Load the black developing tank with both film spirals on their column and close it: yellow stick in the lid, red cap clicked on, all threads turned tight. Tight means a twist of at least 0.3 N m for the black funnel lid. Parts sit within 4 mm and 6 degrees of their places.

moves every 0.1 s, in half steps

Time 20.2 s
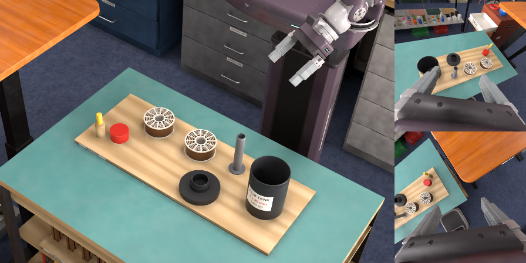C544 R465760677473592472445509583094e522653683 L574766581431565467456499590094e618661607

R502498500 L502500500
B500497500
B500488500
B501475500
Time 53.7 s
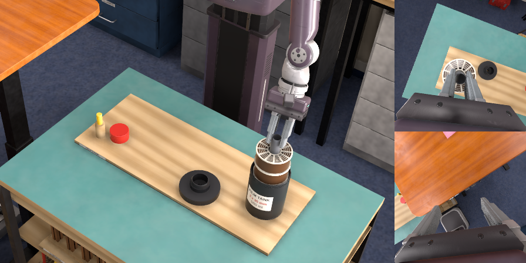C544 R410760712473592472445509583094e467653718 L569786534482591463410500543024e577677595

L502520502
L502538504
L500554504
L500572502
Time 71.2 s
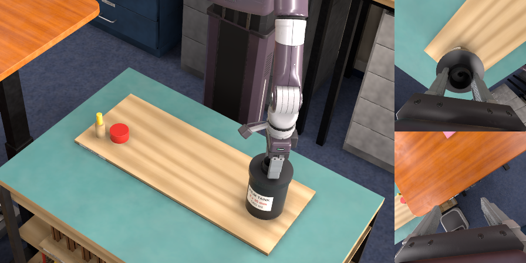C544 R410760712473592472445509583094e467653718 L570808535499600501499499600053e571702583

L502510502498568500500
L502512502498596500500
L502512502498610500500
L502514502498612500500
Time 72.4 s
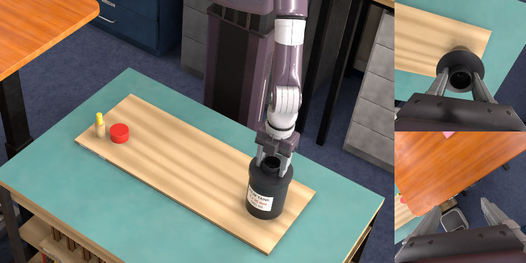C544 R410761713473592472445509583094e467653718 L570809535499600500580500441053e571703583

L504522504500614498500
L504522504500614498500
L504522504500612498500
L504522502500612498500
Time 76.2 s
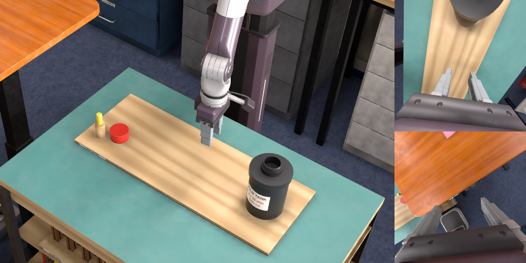C544 R410760712473592472445509583094e467653718 L529804556501600500457500410040e546691593

L411518546500474502500
L410518548500474502500
L412518548500476502500
L412518548502476502500
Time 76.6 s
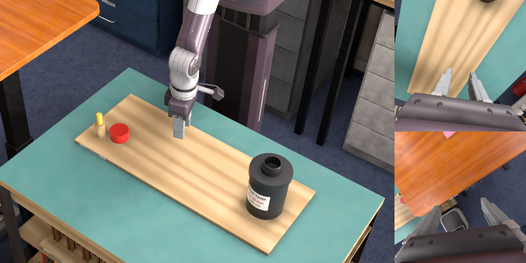C544 R410760712473592472445509583094e467653718 L510808565500600500474500403040e534694598

L410516548502474502500
L410516548500474502500
L410518548500474502500
L413518546502472502500
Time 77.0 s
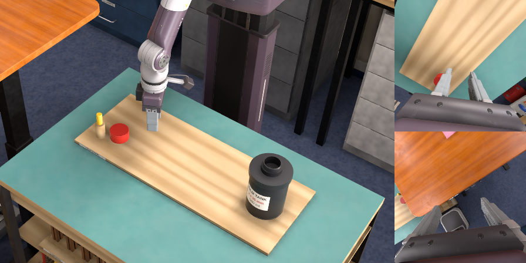C544 R410760712473592472445509583094e467653718 L491812574500600500494500400040e522699604

L413518546502472502500
L411518546500472502500
L411518546500472502500
L411516546500470502500
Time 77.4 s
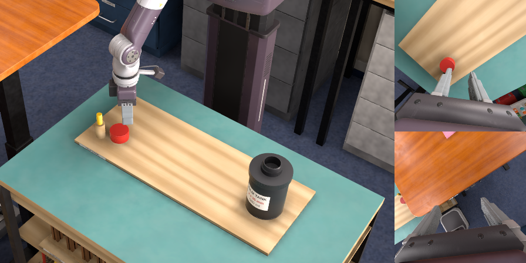C544 R409760712473592472445509583094e467653718 L472816584501600500514500401040e511707611

L413516546500470502500
L421516543500472502500
L433514535502474502500
L452510525502482502500
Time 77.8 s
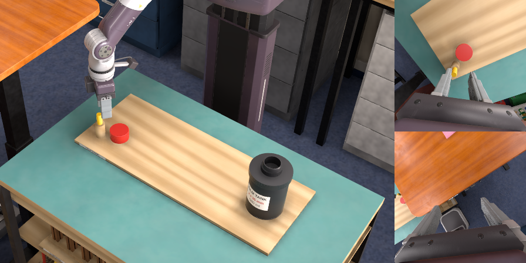C544 R409761713473592472445509583094e467653718 L456819592501600500534500406040e503717618

L471504516500488502500
L487502507
hold
L502498500
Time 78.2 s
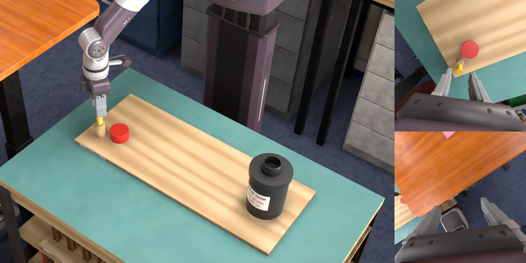C544 R410760712473592472445509583094e467653718 L453819593501600500537500407040e502721619

hold
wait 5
L504500500
L506500498
hold
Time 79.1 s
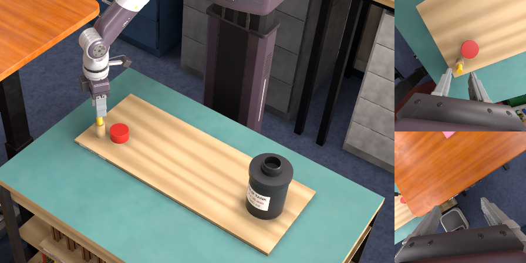C544 R409761712473592472445509583094e467653718 L454820593500600500537500407040e502721619

hold
hold
L502500502
L502502502
L502510502
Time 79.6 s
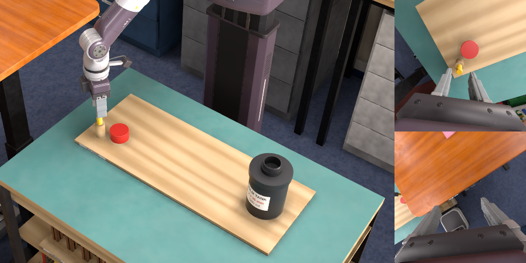C544 R410761712473592472445509583094e467653718 L454820593500600500537500407040e502721619

L502516502
L502520502500502502500
L502522502
L504518502
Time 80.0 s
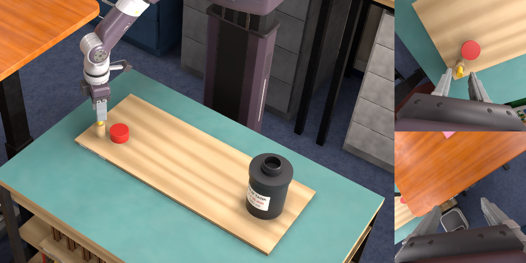C544 R409761712473592472445509583094e467653718 L453824593500600500536500407040e502725619

L502512500
hold
hold
hold
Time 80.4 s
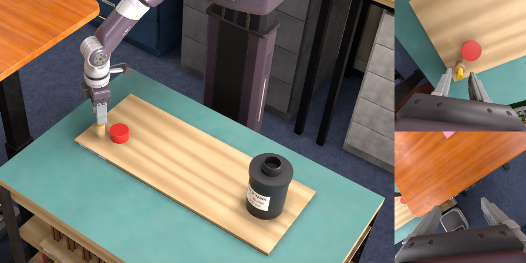C544 R409761712473592472445509583094e467653718 L453826593500600500536500407040e502727619

hold
L504498502500500500460
hold
hold
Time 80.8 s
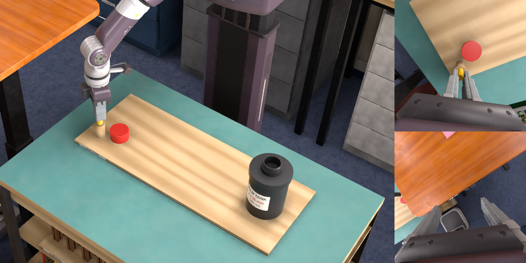C544 R410761712473592472445509583094e467653718 L453826593500600500536500407015e502726619

L502498500
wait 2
L502488500
L502476500
L502456500
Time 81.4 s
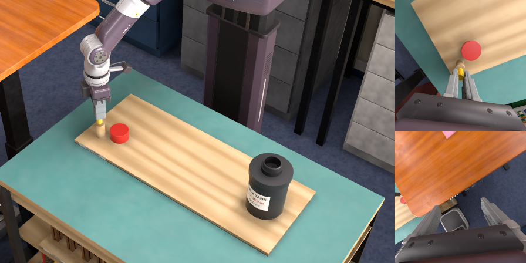C544 R409761712473592472445509583094e467653718 L453824593500600500536500407015e502725619

L504438500500498500500
L508422499500490500500
L512410495500482500500
L521404491502470498500
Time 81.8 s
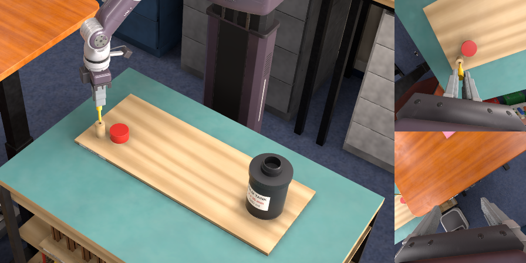C544 R409761712473592472445509583094e467653718 L454810593499600499542500409015e503710620

L527402488502458498500
L531400486502448498500
L533400484502442498500
L535402482502440498500
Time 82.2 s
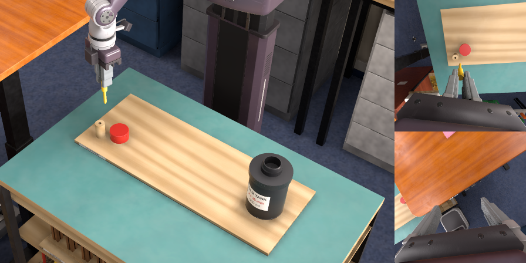C544 R410761712473592472445509583094e467653718 L460789590499600500570501429015e509694620

L539408481500440498500
L550424475500436498500
L562444470502434500500
L575468463502432500500
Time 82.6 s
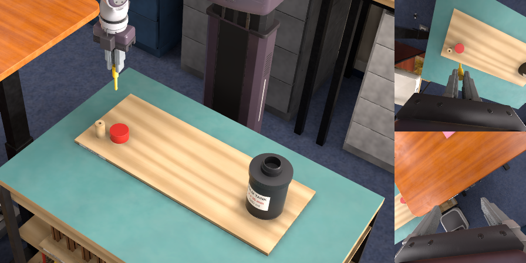C544 R409761713473592472445509583094e467653718 L469774586499600500594501467015e518681620

L585484456500430498500
L592496452500426498500
Re500502500 L593498454500426498500e542472473
L593498454500426498500
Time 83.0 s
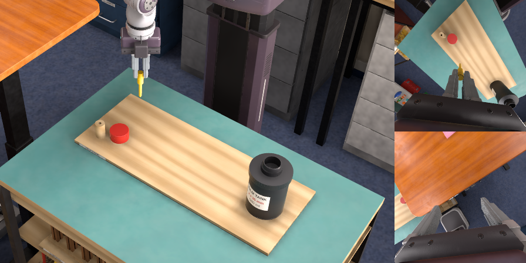C544 R409761712473592472445509583094e467654718 L487772577499600500598501518015e527675615

L593498454500426500500
L593500454500424500500
L593498454500424498500
L592500452500426498500
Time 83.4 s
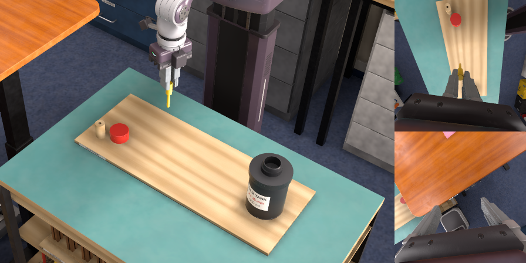C544 R410760712473592472445509583094e467654718 L506772568499600500575500566015e537671610

L592500452500424500500
L591498454500424500500
L593498454500424498500
L593500454500424498500
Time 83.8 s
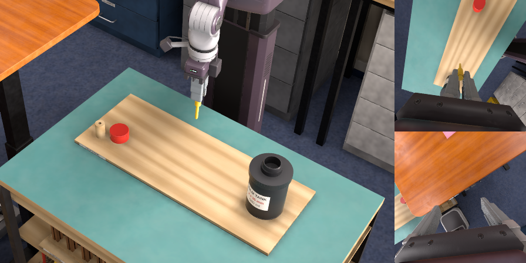C544 R410760712473592472445509583094e467654718 L524772558499600501530500595015e547671605

L593500454500424498500
L593498454500424498500
L591498454500426498500
L591500454498426498500
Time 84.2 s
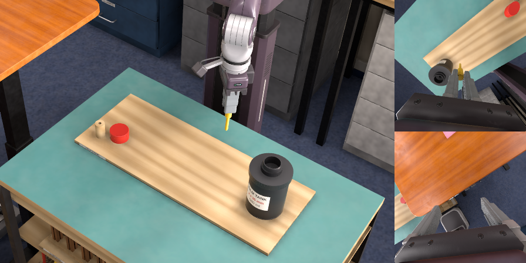C544 R410760712473592472445509583094e467654718 L543772549499600501477499597015e557673600

L589506456498426498500
L587514458498426500500
L583526460500430500500
L575534463500436498500
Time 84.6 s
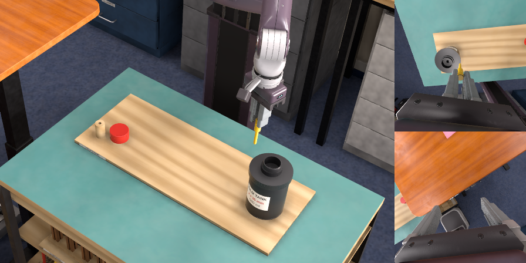C544 R410760712473592472445509583094e467654718 L560775540499600501431499572015e566678595

L562540470500446498500
L544532479498460498500
L527520488498474500500
L512508495498488500500
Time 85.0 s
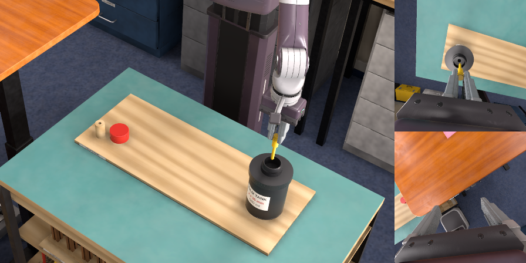C544 R410760712473592472445509583094e467653718 L570782535499600501412499548015e571684590

L504502500
hold
hold
hold
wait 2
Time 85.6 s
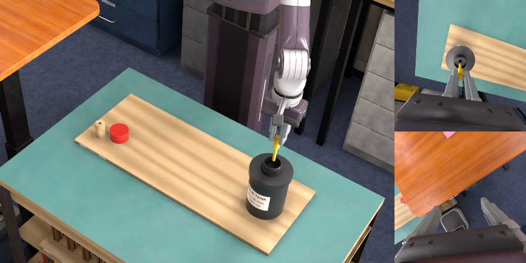C544 R410760712473592472445509583094e467654718 L570783535499600500412499547015e571685590

hold
hold
L500498504
L498498504
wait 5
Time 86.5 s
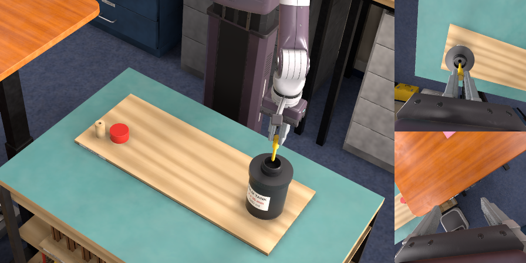C544 R410760712473592472445509583094e467653718 L570783535499600500412499547015e571685590

L502504502502500500500
L500510500
L500518500
L500524502500500500500
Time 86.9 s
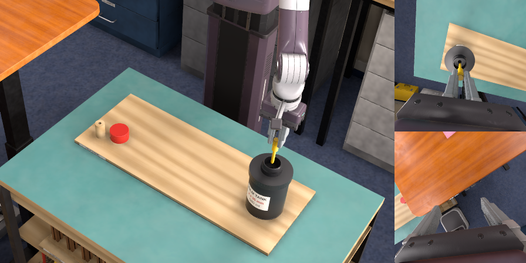C544 R410760712473592472445509583094e467653718 L570786535499600502412499547015e571687589

L500530502
L502532502
L502536502
L502538502
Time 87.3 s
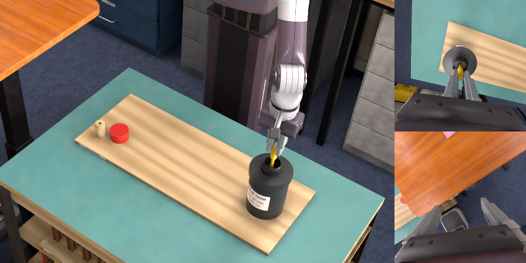C544 R410760712473592472445509583094e467653718 L570793535499600502412499547015e571691587

L500538502
L500536502
L500530502
L502524502
